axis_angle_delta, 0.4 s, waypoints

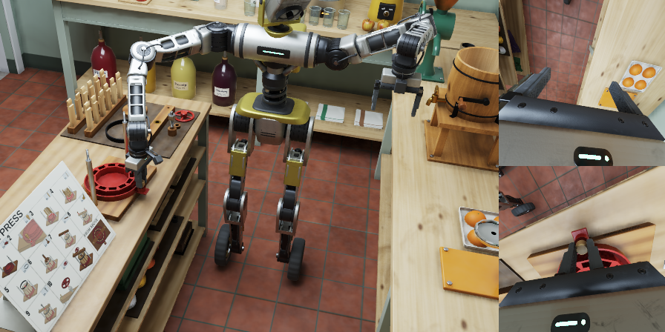R 502 -362 68, 0 0 -100, 99 -15 0, 20. L 365 424 426, 0 0 -100, 0 100 0, 110. Base. Camera 1892 266 1273, -79 -14 -60, -22 97 5

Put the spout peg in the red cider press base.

right position: -0.1 0.0 -1.8; rotation: 0.76 0.07 0.64 0.2; gripper: 0.0
left position: 0.2 -0.1 0.0; rotation: 0.48 0.88 0.04 0.1
base: 0.0 0.0 0.0
